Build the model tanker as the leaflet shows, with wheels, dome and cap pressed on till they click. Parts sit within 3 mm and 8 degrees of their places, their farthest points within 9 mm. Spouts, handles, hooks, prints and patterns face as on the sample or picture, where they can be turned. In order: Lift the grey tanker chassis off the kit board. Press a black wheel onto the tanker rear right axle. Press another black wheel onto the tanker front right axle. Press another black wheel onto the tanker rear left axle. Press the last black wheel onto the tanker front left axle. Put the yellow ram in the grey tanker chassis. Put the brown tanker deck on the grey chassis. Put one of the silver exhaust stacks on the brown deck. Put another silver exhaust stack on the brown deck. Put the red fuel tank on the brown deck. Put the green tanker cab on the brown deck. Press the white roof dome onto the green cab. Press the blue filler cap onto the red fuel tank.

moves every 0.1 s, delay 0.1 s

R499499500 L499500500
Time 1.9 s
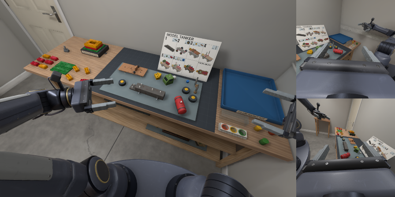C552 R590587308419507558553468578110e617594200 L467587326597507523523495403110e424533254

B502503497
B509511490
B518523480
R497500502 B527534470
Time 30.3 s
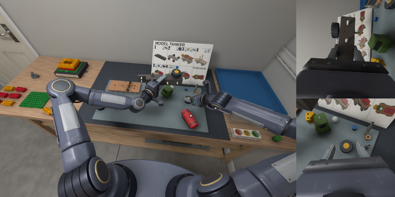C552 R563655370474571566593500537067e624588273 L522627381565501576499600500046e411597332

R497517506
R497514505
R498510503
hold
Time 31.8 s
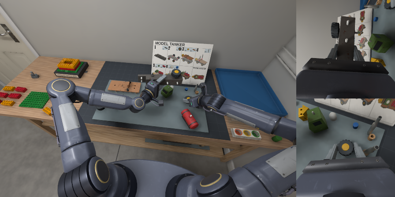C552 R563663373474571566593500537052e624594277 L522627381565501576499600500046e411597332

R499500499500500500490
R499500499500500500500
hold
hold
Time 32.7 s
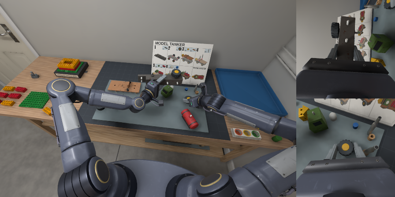C552 R562662373474571566593500537052e624594277 L522627381565501576499600500046e411597332

R496462500500499500500
R494449500500498500500e492469493
R492442500500497500500e493473491
R491437500500497500500e494477491
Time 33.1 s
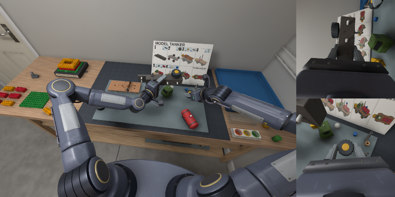C552 R561645374473571565592500538052e622585275 L522627381565501576499600500046e411597332

R491438500500497500500e493481494
R491437501500497501500e493484497
R489439501500497501500e492486501
R481446502500497500500
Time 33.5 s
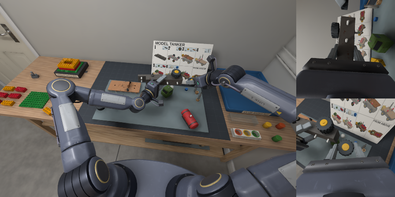C552 R557620374470571564591501542052e619576272 L522627381565501576499600500046e411597332

R471458503500497500500
R457473506
R446487509500498500500
R439495510501497500500
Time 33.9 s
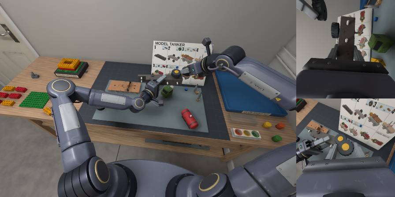C552 R544605376467571562589501545052e613570277 L522627381565501576499600500046e411597333

R436498510501497501500
R438501509501497501500e467500539
R439504508500497500500e465504539
R447510507500498500500
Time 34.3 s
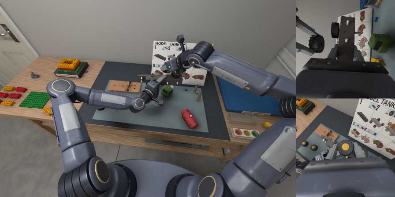C552 R519605381464571561587501550052e601567292 L522627381565501576499600500046e412597332

R459514505500498500500
R475514503
R489510501
R498505499
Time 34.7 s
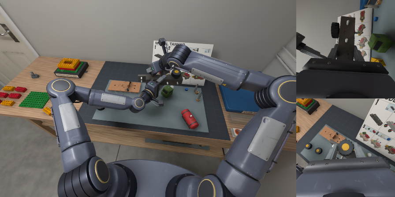C552 R504611384463571560586501551052e590569303 L522627381565501576499600500046e412597332

hold
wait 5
R501499499
hold
hold
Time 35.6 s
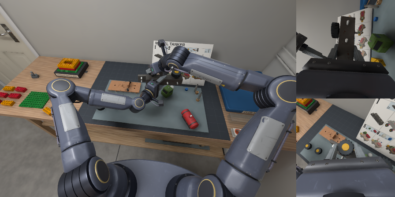C552 R504611384463571560586501551052e590569304 L522627381565501576499600500046e412597332

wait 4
R500501499501500501500
R500503499
R500506499
R500508499
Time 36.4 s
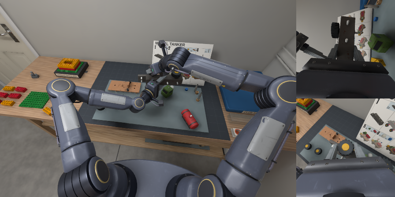C552 R504612384462570561586501551052e590570303 L522627381565501576499600500046e412597332

R500509499
R500508498
R500504498
hold
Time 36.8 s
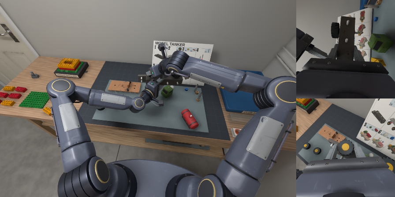C552 R504616384462570561586502551052e590570304 L522627381565501576499600499046e412597332

hold
R500503499499500500500 L500495499501500502500
R500505499 L500493499502500503500
R501507498499500499500 L501490499503500504500
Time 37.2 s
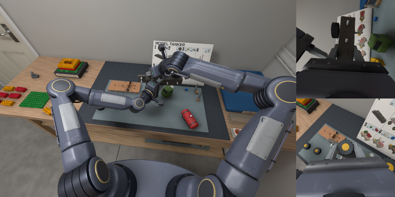C552 R504616384462570560586502552052e590571304 L522627381565502576498600499046e412597332

R501510498 L501489499504500505500
R501512498498500498500 L501488499505500506500
R501514498 L501488499505501506500
hold
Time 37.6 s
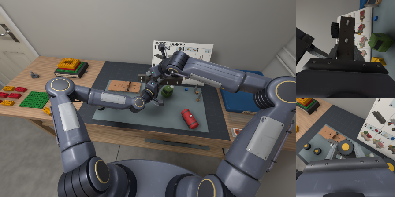C552 R503615384462569561586502552052e591570304 L522626381564502577497600500046e412595332

hold
hold
R502512498 L501493499503500503500
R502508498498500499500 L501497499502500501500
R501505499 L501500499500501500500
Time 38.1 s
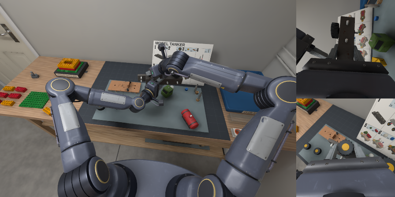C552 R504615384462570561585501552052e590570304 L522626381564501577498600500046e412596332

R501502499 L500502499499501499500
hold
L499502499500500499500
hold
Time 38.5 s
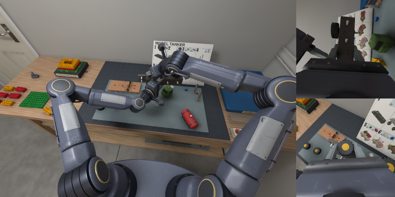C552 R504615384463570560586501551052e590570304 L522626381565501576499600500046e412597332

hold
R500499498500500501513
hold
hold
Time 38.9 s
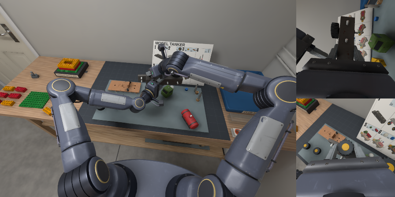C552 R504616384462570561586501552052e590570304 L522627381564501576498600500046e412597332

hold
hold
hold
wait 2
R501495499
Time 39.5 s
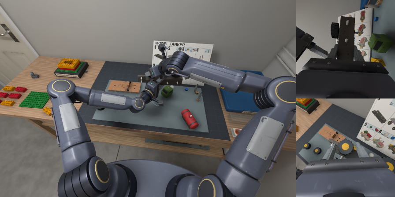C552 R504616384462570560586502552065e591570304 L522627381565501576499600500046e412598332

R502489497500500500512
R509482490
R518478481
R532480469e528488467
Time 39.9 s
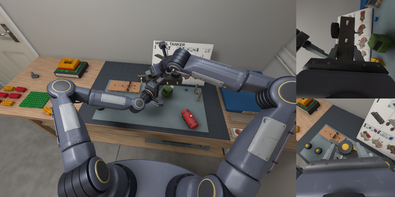C552 R505612382462570560586502552065e592569302 L522627381565501576499600500046e412598332

R542487459e535489456
R547499455e538492448
R545511456e534496447 L499498498499500499500
R540525461e529502453 L492498497496500495500
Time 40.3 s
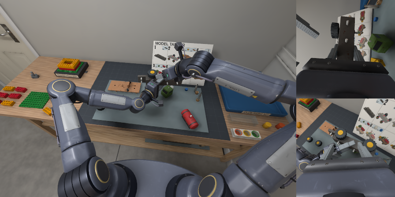C552 R518607370462570561586502551077e604564284 L522627381565501576499600500046e411598332

R535534465e525507460 L481498494490500489500
R523531475e517508474 L465499490481499479500
R514522483e510506484 L451499486473499471500
R506511491e504503494 L440499483468499466500
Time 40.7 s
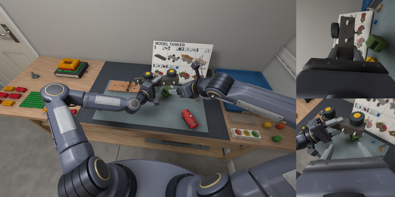C552 R534618354462570561586502551077e614565267 L515627379565503576515598484046e402602328

R502504496e501502499 L437498482466499464500
Re500501502 L437499481464498463500
L436499481463497463500
L437499481464496463500
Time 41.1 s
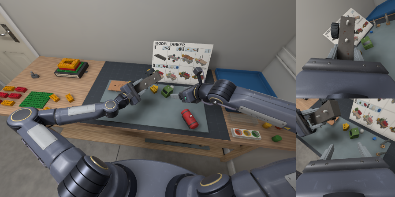C552 R536621352462570560586502552077e616566265 L490628373566508575556561444046e378612304

L437499481463495463500
L438499481464494464500
L438499481464494464500
L436500481463493463500
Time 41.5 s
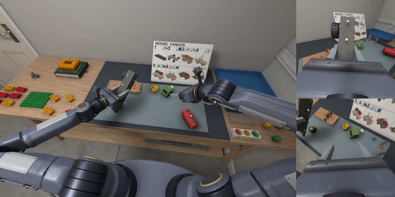C552 R536622352462570560586502552077e616566265 L464628366566514574575493434046e366611272

L438499482463492464500
L438499482463491465500
L439498482464491466500e526435478
L438498483464490466500
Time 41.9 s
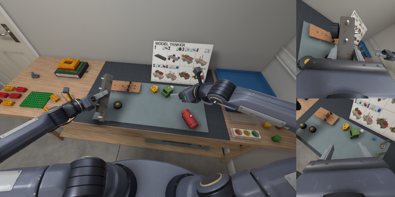C552 R536622352462570560586502552077e616566266 L438628359567520572560428464046e370587251

L442499484466490468500
L455498487474492475500
L470498491483494484500
L486498496492497492500
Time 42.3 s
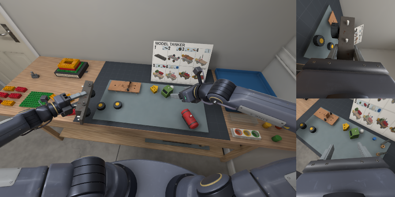C552 R536621352462570560586502552077e616566266 L416629353567525569526404510046e380568249

R501499499 L495498498497499497500
L500498499
hold
hold
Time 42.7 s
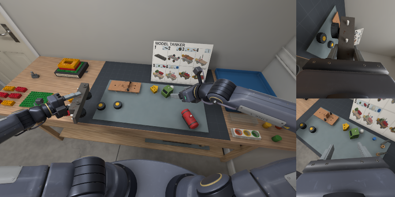C552 R536621353462570560586502552077e616566266 L412628352567526569519404519046e381565250

L501498499501500499500
R496501499500499500500
R489504500500498500500
R475509502500495500500
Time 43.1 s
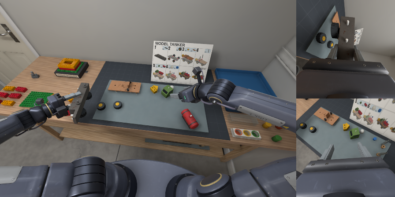C552 R535622353462570560585502552077e616566266 L412628352567526569518403518046e381566250

R461514503500492499500
R449518504500489499500e482511550
R444519504501488500500e479517554
R443520505501487500500
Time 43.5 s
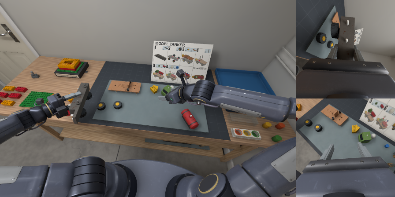C552 R518628355455571555578501562077e611568281 L412629352567526569518403518046e381566250

R443520504501487500500
R443520504500488500500
R442520505500488500500e463525546
R443520505500487500500e461528542
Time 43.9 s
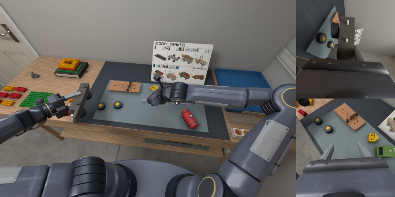C552 R494637357446571546566501575077e599576302 L412629352567526569518403518046e381566249

R444520505501487500500e460528537
R443520504501488500500e457527533
R443520504501488500500
R448520505500489500500
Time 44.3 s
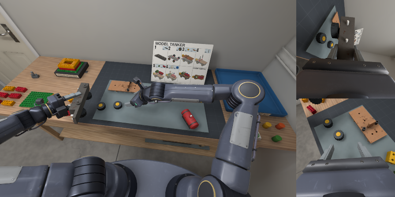C552 R470646360440571536551500586077e582587318 L412629352567526569518403518046e381566249

R454519505500490501500
R468516504500493501500
R482511502501496500500
R493505501
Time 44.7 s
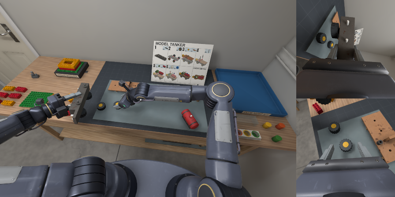C552 R453654362435571528540500592077e567597326 L412629352567526569518403518046e381566249

hold
hold
hold
R501499499
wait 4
R500503500
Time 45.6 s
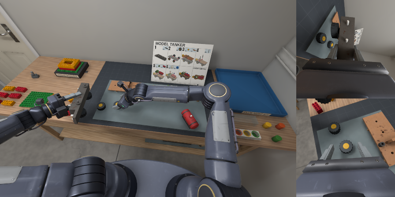C552 R452655362435571528540500592077e564598326 L412629352567526569518403518046e381566249

R498508501
R495514501
R494517502
R495515501
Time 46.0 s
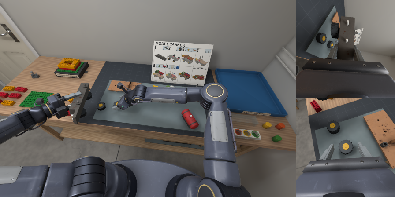C552 R451658363435571528540500592077e563600327 L412629352567526569518403518046e381566249

R497509501
hold
hold
hold
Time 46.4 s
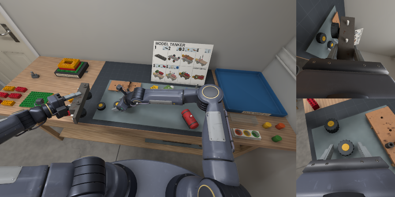C552 R449663364435571528540500592077e561603328 L412629352567526569518403518046e381566249

R501499499500500501460
R501499499500500501460
R501499499500500500460
hold
R501499499500500500460
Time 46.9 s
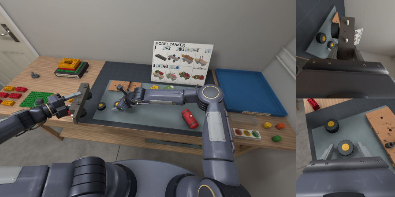C552 R449663364435571528540500592069e561603328 L412629352567526569518403518046e381566249

R501499499500500500460
R501499499500500500490
R501499499500500500490
R501499499500500500490
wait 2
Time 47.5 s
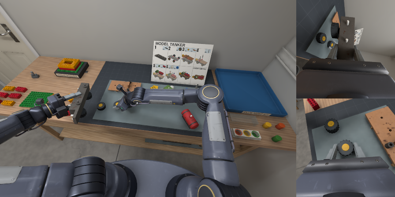C552 R449663364435571528540500592051e561603328 L412629352567526569518403518046e381566249

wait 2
R501495498
R500489498
R496476499499502501500e498493499
R492464501498503502500
R486453502497505503500
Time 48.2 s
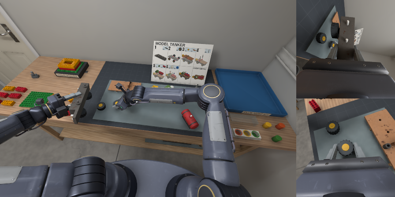C552 R449659364435571528541501591051e561601327 L412629352567526569518403518046e381566249

R481445503496506504500
R478442503495508504500
R477441503494508504500
R476442503495508504500
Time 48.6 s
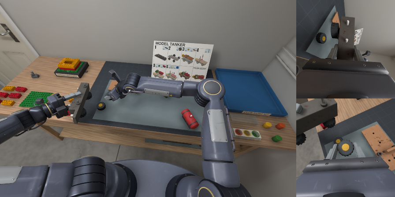C552 R441638366434569530548508587051e555592326 L412628352567526569518403518046e381566249

R474446504495508505500
R467458505495508505500
R460472506495508504500
R457488506495507503500
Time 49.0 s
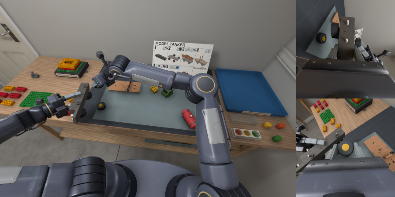C552 R430617368434568531557518580051e543584324 L412628352567526569518403518046e381566249

R461499505496506503500
R475506502
R489506500
R497503499
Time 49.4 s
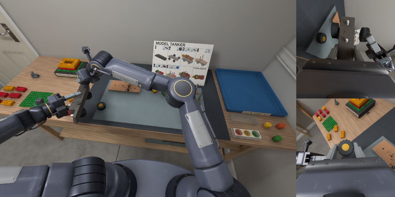C552 R415615370434568533562525574051e526586321 L412628352567526569518403518046e382566249

R500501499500500501500
R501499499
hold
hold
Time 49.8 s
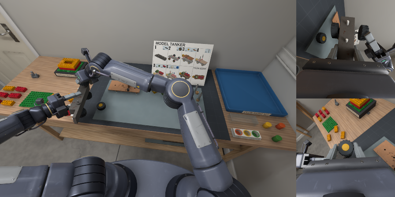C552 R413616370433567533562525574051e525587321 L412628352567526569518403518046e381566249

hold
hold
R502499498
hold
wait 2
